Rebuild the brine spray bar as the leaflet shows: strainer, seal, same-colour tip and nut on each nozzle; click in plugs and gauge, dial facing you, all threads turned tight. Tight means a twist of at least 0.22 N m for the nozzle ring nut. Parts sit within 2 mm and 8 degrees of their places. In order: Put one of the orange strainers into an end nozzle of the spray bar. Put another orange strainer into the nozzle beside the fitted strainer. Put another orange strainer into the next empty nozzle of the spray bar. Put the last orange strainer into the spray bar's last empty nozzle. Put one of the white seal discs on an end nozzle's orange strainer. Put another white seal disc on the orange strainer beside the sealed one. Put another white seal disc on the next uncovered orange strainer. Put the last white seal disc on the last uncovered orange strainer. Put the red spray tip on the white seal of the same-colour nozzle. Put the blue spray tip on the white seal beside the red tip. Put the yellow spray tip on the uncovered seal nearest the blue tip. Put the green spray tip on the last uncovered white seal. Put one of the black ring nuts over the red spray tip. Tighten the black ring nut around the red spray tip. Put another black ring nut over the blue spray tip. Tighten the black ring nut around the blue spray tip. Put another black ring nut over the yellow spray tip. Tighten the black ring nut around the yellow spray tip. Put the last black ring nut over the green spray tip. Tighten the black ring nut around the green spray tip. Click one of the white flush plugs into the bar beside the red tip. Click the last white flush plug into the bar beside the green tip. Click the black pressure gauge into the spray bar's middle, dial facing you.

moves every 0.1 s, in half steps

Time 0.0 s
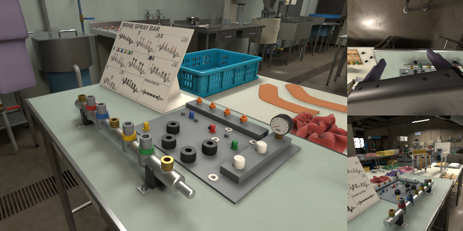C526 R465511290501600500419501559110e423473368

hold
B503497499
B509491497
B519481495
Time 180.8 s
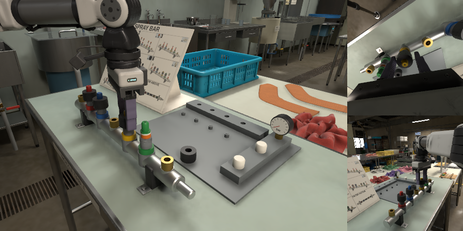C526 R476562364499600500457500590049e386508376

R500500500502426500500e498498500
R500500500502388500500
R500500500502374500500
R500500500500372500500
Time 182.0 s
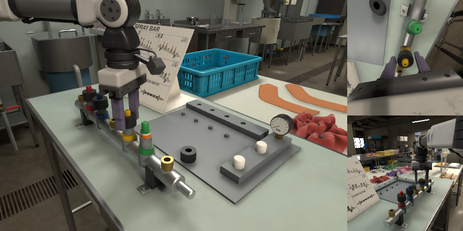C526 R476562364500600500475500403049e386501375

R500500500502372500500
R500500500502372500500
R500500500500372500500
R498500500500372500500
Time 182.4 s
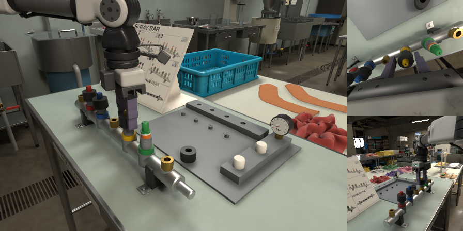C526 R476562364500600500559500420049e386496375

R500500500500370500500
R500500500502370502500e504484498
R500500500502372502500
R500500500502372500500
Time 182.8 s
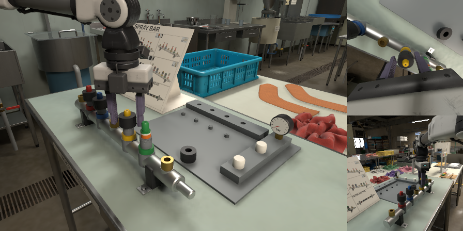C526 R476562364500600500600500496049e387493374

R500498500500372500500
R500500500500398500500
R500500500500446500500
hold
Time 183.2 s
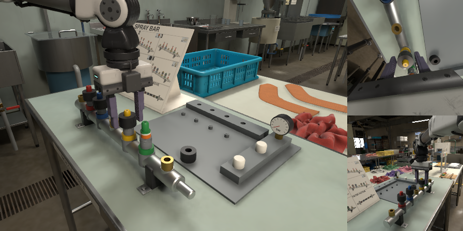C526 R476562364500600500581500559049e387488373

R500500500
hold
R500500500500500500475
R500500500
hold
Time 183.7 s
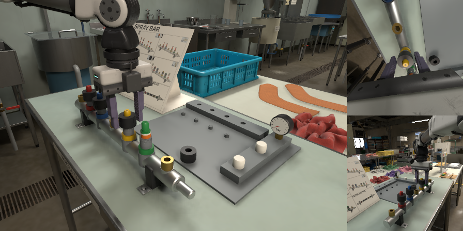C526 R476562364500600500580500561049e387488373

hold
hold
hold
R500500500500508500500
R500500500500550500500
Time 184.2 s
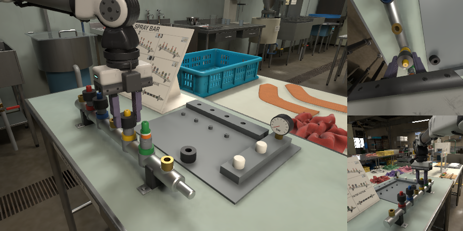C526 R476562364500600500582500557037e387488373

R500500500500596500500
R500500500498622500500e497528506
R500500500498628500500
R500500500498628500500
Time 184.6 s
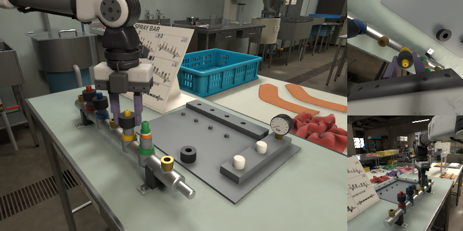C526 R476562364500600500599500488037e387493374

R498500500498628500500
R498500500498628500500
R498500500498628500500
R498500500498630500500e498526502
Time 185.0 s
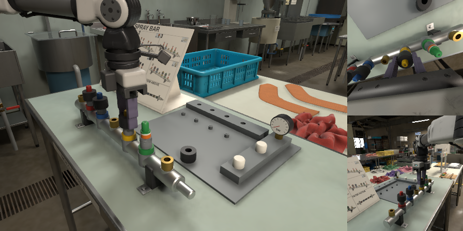C526 R476562364500600501553501415037e386496375

R496500500498630500500
R496500500496628500500
R496500502496628502500
R496500502498628502500
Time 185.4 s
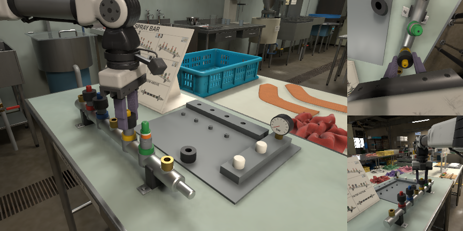C526 R476562364501600501457501410037e386501375

R496500502498628502500
R496500504498628502500
R498500504498628502500
R498500504498628502500
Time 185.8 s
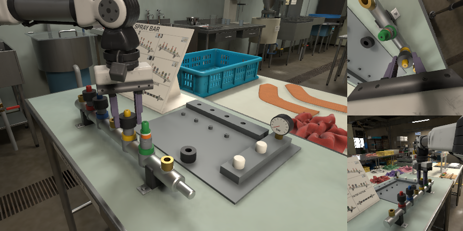C526 R476562364501600501403501477037e386504375

R498500504498628502500
R498500504498628502500
R500500504500628502500
R500500504500628502500e504518504
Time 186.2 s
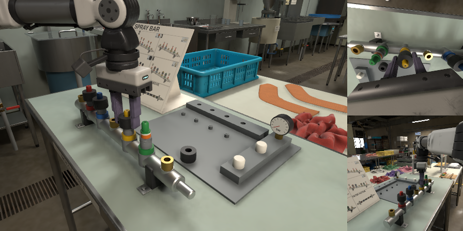C526 R476562364500600500421500561037e386506376

R500500504500620500500
R502500504500578500500
R502500504500532502500
R502500502500506500500
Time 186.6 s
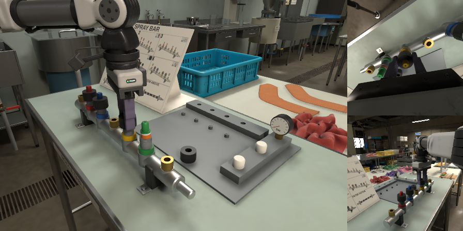C526 R476562364500600500457500590037e386509376

hold
hold
R502500502500498500512
hold
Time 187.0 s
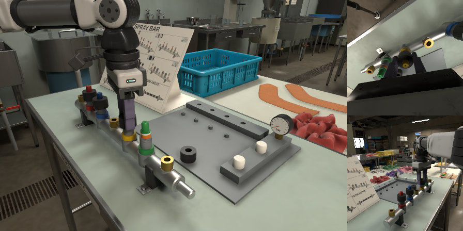C526 R476562364500600500457500590038e386509376

hold
hold
R500500500500474500500
R500500500500426500500
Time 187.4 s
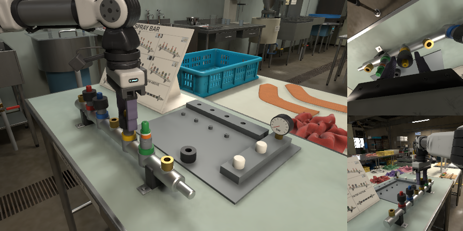C526 R476562364500600500447500585049e386509376

R500500500502388500500
R500500500502374502500
R500500500500372502500
R500500500500370500500e498490498
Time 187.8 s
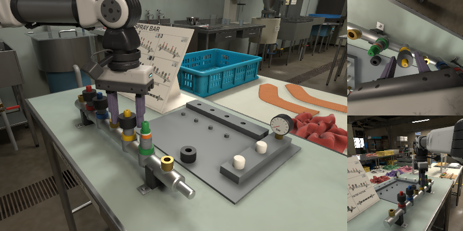C526 R476562364499600500403499525049e386505376

R500500500502370500500
R500500500502372500500
R500498500502372500500e498492500
R498500500500372500500
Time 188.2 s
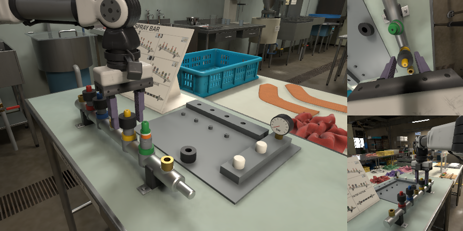C526 R476562364500600500427500431049e386503376

R500500500500372500500
R500502502500372500500
R500500500502372500500
R500500500502372500500
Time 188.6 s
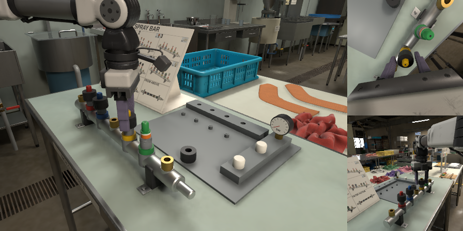C526 R476562364500600500497500400049e386500375

R500500500502372502500
R500500500500372500500
R500500500500370500500
R500500500502370500500e502482496
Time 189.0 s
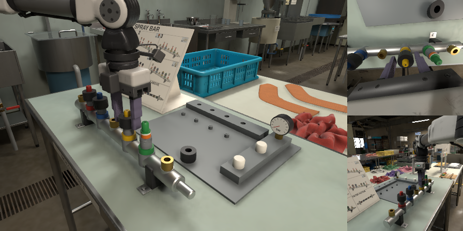C526 R476562364500600500583500444049e386496375

R500500500502372502500
R500500500502372500500
R500498500500372500500e500480496
R500500500500372500500
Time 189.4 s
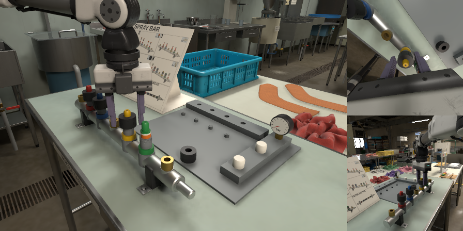C526 R476562364500600500596500529049e386492374

R500500500500398500500
R500500500502446500500
R500500500500484500500
hold
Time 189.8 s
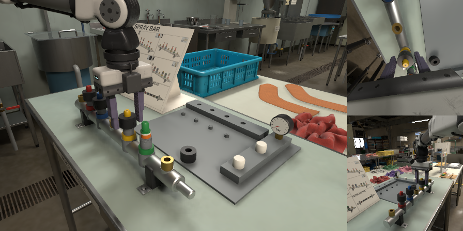C526 R476562364500600500579500561049e387489373

hold
R500500500500500500475
hold
hold
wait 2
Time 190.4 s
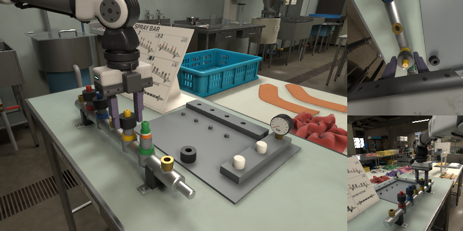C526 R476562364500600500579500561038e387489373

hold
R500500500500508500500
R500500500500550500500
R500500500500596500500
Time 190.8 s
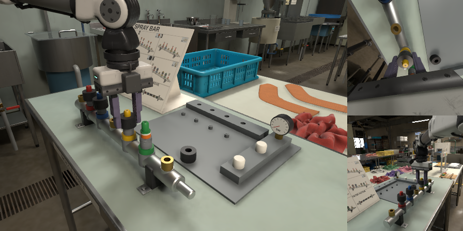C526 R476562364500600500582500557037e387490374

R500500500500622500500e497528506
R500500500498628500500
R500500500498630500500
R498500500498628500500
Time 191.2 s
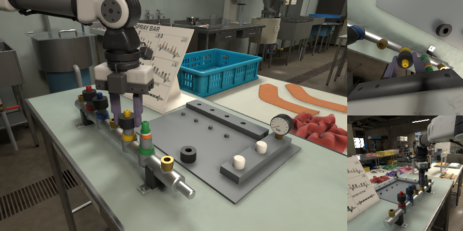C526 R476562364500600500594500467037e387495375

R498500500498628500500
R498500500498628500500
R498500500498628500500
R498500500496628500500e498524502
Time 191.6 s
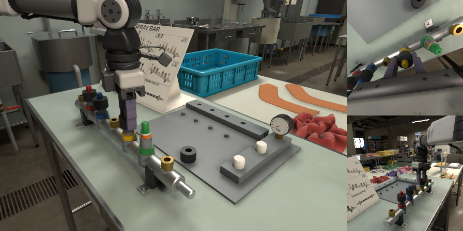C526 R476562364500600501533501406037e387498375

R496500500496630500500
R496500502496630500500
R496500502498628500500
R496500502498628500500
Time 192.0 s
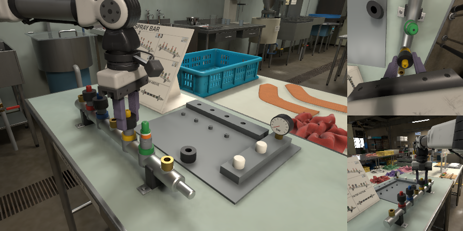C526 R476562364500600500447501415037e386502375

R498500502498628502500
R498500504498628502500
R498500504498628502500e502516502
R498500504498628502500
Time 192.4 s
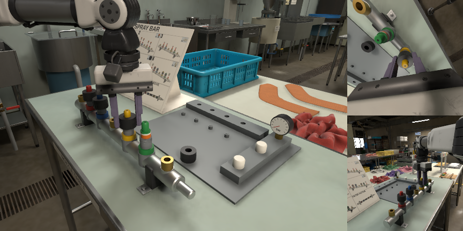C526 R476562364500600500401500488037e386505376

R498500504500628500500
R500500504500628500500
R500500504500628500500
R500500504500620500500
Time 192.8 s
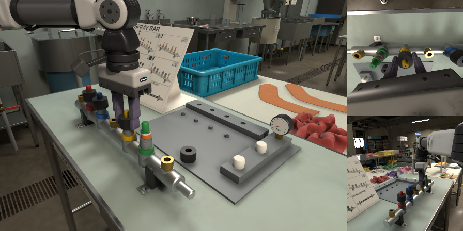C526 R476563364500600500428500570037e386507376

R502500504500578500500
R502500502498532500500
hold
R502500502500500500500
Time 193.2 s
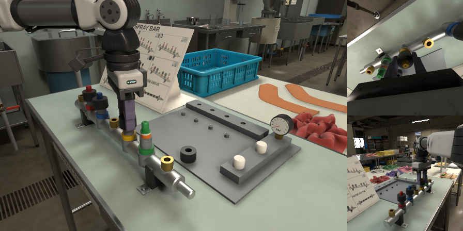C526 R476563364500600500457500590037e386508376

hold
hold
R502500502500498500512
hold
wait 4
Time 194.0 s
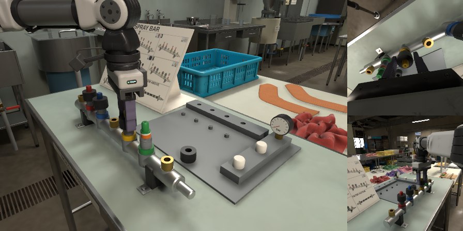C526 R476563364500600500457499590049e386508376

hold
hold
R500500500500474500500
R500500500500430500500
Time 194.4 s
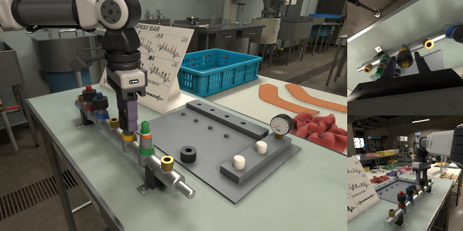C526 R476563364500600500447500585049e386508376

R500500500500392500500e498496500
R500500500500378500500
R500500500502376500500
R498502500502378500500
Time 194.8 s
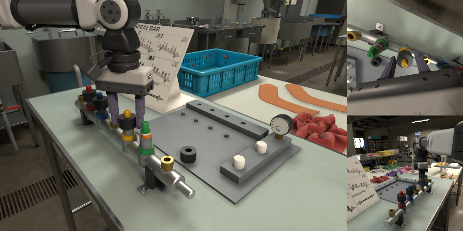C526 R476563364500600500401500517049e386506376

R500498500502378500500
R500500500500376500500
R500500500500376500500
R500500500500376500500
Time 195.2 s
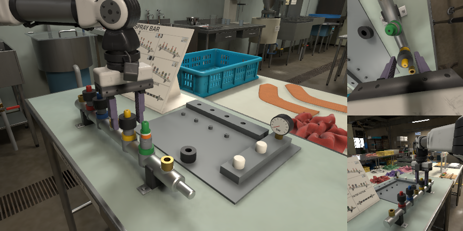C526 R476563364500600500423500437049e386504376

R500500500502378502500
R500500500502378502500
R500500500502376500500
R500500500500376500500
